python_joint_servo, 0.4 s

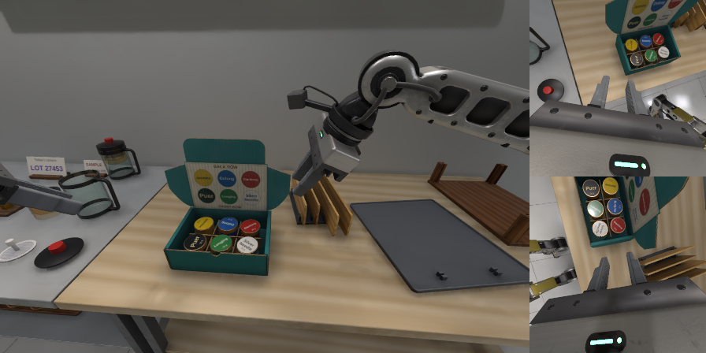R joints 103 45 -81 108 -80 76 -20, 456 -90 218, 27 39 -88, 96 -12 24, 32. L joints 32 73 5 126 -85 89 7, 392 291 232, 52 -36 -77, -58 -82 -1, 30. Torso joints 317. Base. Camera 131 -5 416, 87 -5 -49, -5 -100 0
right.servo_j([1.798, 0.780, -1.409, 1.883, -1.396, 1.335, -0.352])
right.gripper.move(0.032)
left.servo_j([0.551, 1.280, 0.092, 2.205, -1.478, 1.561, 0.118])
left.gripper.move(0.030)
torso.move(0.317)
base.move(0.000, 0.000, 0.000)

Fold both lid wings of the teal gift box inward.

right.servo_j([1.797, 0.780, -1.409, 1.883, -1.397, 1.334, -0.352])
left.servo_j([0.811, 1.191, -0.210, 2.067, -1.463, 1.590, -0.132])
